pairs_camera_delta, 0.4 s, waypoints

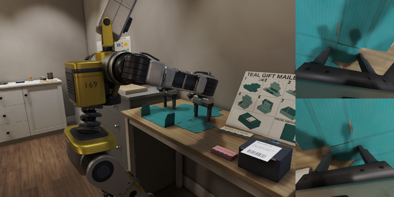R 306 105 1127, 1 96 27, -54 -22 81, 82. L 149 56 1364, 5 98 20, -54 -14 83, 82. Base. Camera 386, -4 -97 -23

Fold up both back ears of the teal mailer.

R: position x=-6 y=-30 z=+1 rotation rx=+0.3 ry=-0.1 rz=+0.2 grip=-3 | L: position x=+5 y=-26 z=-17 rotation rx=-0.9 ry=+0.5 rz=-0.5 grip=-3 | base forward=+0 left=+0 turn_left=+0.0
